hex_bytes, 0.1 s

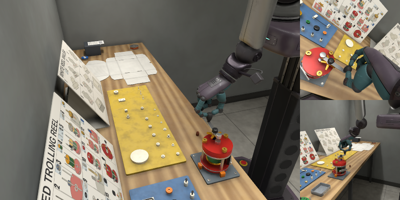R 181 462 639, 0 100 0, -98 0 -20, 8, tips 18 30 107, 20 60 109, 7 45 62, -10 43 56, -22 42 51. Base. Camera 614, -1 53 85, 100 3 0

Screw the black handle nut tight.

8048048007F48067EAFFF800800800800800800800800800800800800800800800800800800
